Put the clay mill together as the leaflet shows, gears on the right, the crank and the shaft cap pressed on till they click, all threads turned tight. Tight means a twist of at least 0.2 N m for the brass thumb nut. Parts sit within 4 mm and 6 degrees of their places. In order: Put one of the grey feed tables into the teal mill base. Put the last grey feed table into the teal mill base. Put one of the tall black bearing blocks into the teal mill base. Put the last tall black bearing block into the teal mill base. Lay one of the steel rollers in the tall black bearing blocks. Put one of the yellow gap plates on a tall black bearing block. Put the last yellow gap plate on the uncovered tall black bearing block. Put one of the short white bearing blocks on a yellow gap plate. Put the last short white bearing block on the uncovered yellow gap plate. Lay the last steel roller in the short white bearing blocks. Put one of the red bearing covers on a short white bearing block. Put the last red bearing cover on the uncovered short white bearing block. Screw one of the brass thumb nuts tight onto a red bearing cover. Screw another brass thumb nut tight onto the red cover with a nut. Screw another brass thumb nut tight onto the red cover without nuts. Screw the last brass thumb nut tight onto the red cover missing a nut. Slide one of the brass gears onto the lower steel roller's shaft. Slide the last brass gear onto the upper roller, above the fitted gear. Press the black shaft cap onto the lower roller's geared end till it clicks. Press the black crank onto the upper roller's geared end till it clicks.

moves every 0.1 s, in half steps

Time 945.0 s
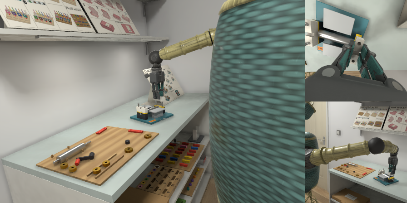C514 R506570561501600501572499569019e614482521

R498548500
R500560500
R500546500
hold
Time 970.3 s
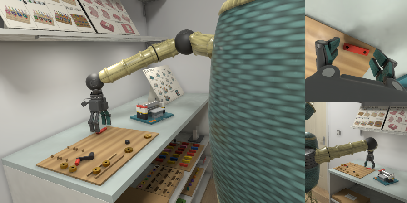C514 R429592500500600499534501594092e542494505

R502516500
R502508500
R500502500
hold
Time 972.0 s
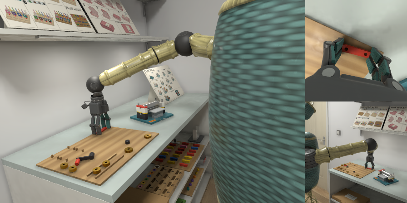C514 R429593500500600500534500594075e542495505

R529450523500488500500e536472515
R549452538500480500500e556476525
R564448552500474500500e570480533
R569446557500470498500e577476530
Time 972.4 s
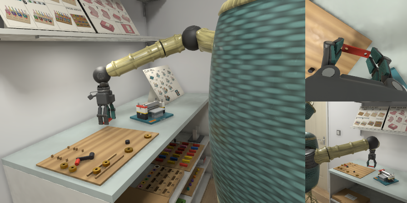C514 R438582508499600500521500598075e553489510

R573448556499468498500e578478529
R575452559499468498500e578482527
R576456561500468500500e580484525
R578460563500468500500e583486522
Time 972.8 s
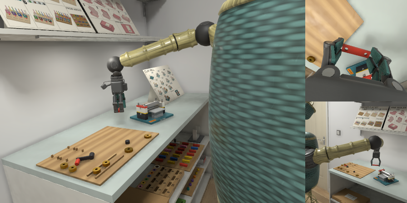C514 R455572520499600500497500600075e571485516

R581462564500468498500e582492519
R581468564500466498500e580494517
R581474566500466498500e578502516
R581478566500466498500
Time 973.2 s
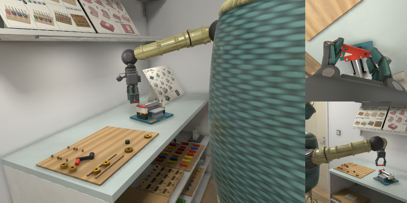C514 R472565534500600500472500596075e589484520

R581486566500464500500
R581488566500464500500e574508509
R583494565500466498500e572518509
R579500564500466498500
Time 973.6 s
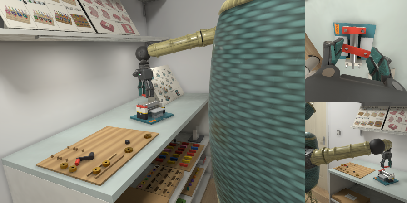C514 R490562549500600500448500585075e606486522

R571504558500468498500
R560506549500474498500
R542516532500484500500e532518503
R523524518500492500500
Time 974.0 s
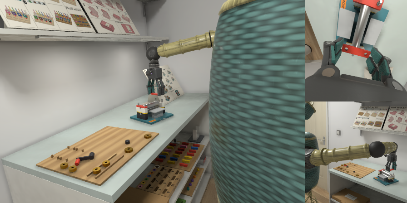C514 R504564559500600499432500574075e616488522

R509520506
hold
hold
R499496498502498500500
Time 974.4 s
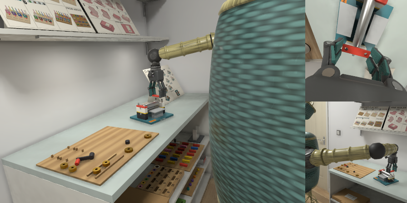C514 R505567560500600500431500573075e617490523

hold
R496500499500500500500
R498500500
R503502503
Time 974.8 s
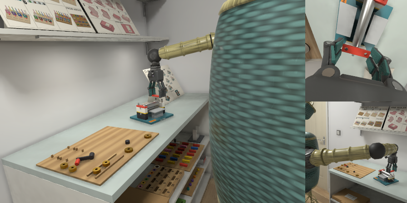C514 R505567560500600500431500572075e616489523

R509504506
R508506508
R507508506500502502500
R505510503
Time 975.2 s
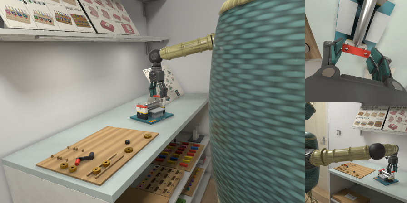C514 R506568562500600500431500573075e618490523

R502512500
R500514500
R498514500
R502508500
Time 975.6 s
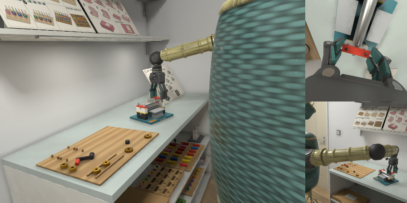C514 R507571562499600500431500573075e618491523

R500504500
hold
hold
R499508498
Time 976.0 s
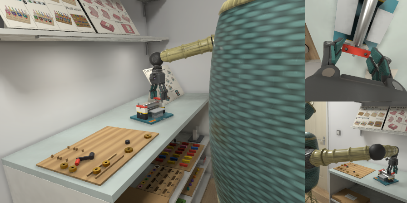C514 R507572562499600500432500573075e618491523

R499516498e497514503
R498518500
R500516500
R500514500500500500500
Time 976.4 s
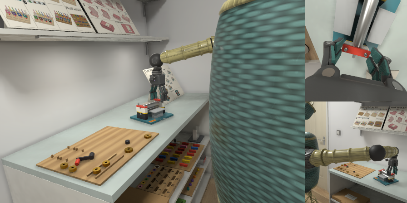C514 R507574562500600499431500573075e617493523

hold
hold
R500506500
R502500499
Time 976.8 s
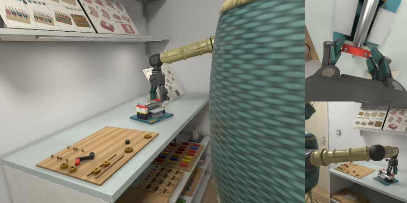C514 R507574562500600499431501573075e617493523

hold
hold
R500506500
R502510500
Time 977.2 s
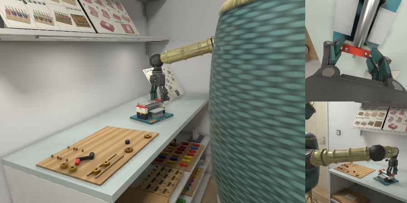C514 R507575562500600499431500573075e618493523

R502508500
hold
hold
R500500500500500500511
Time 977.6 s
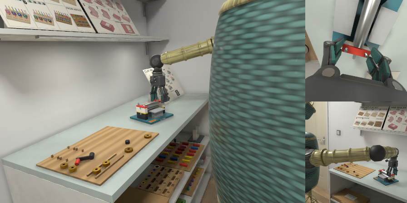C514 R507576562499600499431500573075e618493523

hold
hold
hold
R497496497
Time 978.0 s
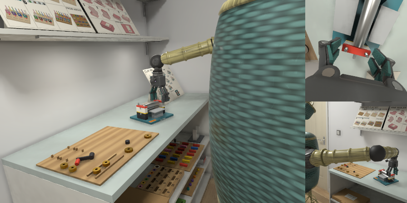C514 R507576562499600499431500573086e618493523

R494480492
R490466483500496500500
R477468460500488500500e492488498
R462480436500482498497e480492499
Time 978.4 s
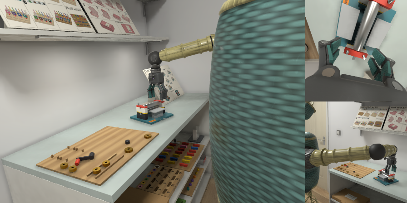C514 R503570556499600499427500569086e617491523

R449490420500478498500e469490499
R443490412500476500500e461490499
R443492409500474500500e459490499
R446496407500474500497e453490497
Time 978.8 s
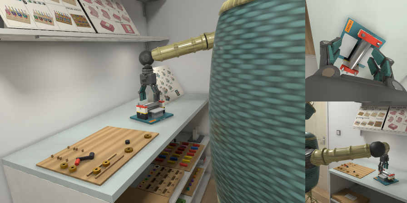C514 R491568538500600500416500554081e609489523

R443500409498474500500e449490496
R442500408498474500497e448492496
R440500408500474500500e442494494
R442502408500474500496e436498493
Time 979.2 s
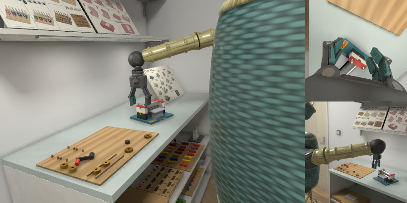C514 R479568518500600500407500537074e597487522

R442504406500474500500e436498491
R442506408500474502497e435496489
R443506409498474501500e433496486
R443506409498474500495e429500485
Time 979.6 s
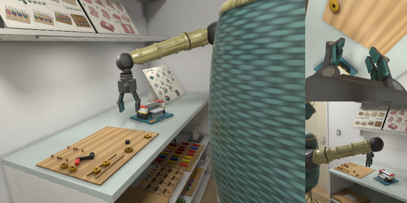C514 R466570498500600500402500518067e583486519

R443506409500474500500e426504483
R443508411500474500496e428506481
R443510409500474500500e425504476
R443510409500474502496e424504474
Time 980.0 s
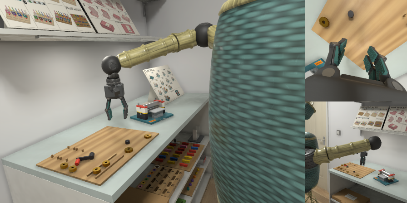C514 R454572479501600500400501498057e566486515

R443510409500474502500e424508472
R443510409500474500495e421508467
R442512408500474500500e420510463
R442512408500474502496e425510462
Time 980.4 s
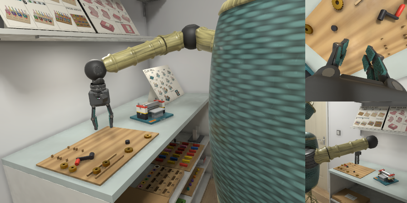C514 R441574459501600500402501479048e549488507

R443512411500476502500e424512457
R443510411500476500495e423512453
R443510409500474500500e422514449
R443510409500474502496e428512448
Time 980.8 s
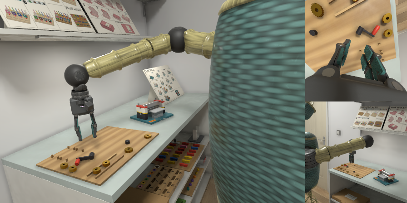C514 R428576440501600500408501460038e532491497

R443512409500474502500e427518444
R445512411500474502496e431518443
R449514418500476500500e437520444
R455516428500480500500e446518448
